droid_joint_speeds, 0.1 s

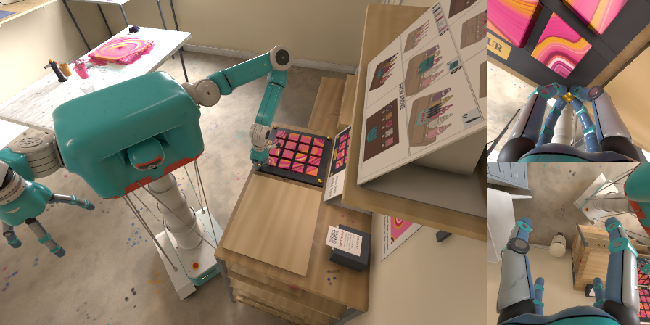R joints 99 69 -49 109 123 -115 -16, 342 -243 1312, 0 1 -100, 0 100 1, 126, tips 0 -73 123, 72 0 123, 0 72 123, -72 0 123. L joints 31 101 -82 140 -127 51 90, 185 419 880, -1 2 -100, 89 46 0, 12, tips 0 12 123, 12 0 123, 0 -13 122, -13 0 122. Torso joints 532. Base. Camera 775 -26 1781, -55 33 -76, 56 83 -4

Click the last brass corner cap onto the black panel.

[-0.01, 0.02, 0.01, 0.01, 0.01, 0.00, 0.00, 0.00, 0.000, 0.000, 0.000, 0.000, 0.000, 0.000, 0.000, 0.000, 0.000, 0.000, 0.000, 0.000, 0.03, 0.07, 0.04, 0.09, 0.06, 0.04, -0.01, 1.00, 0.000, 0.000, 0.000, 0.000, 0.000, 0.000, 0.000, 0.000, 0.000, 0.000, 0.000, 0.000, 0.000, 0.000, 0.000, 0.00]
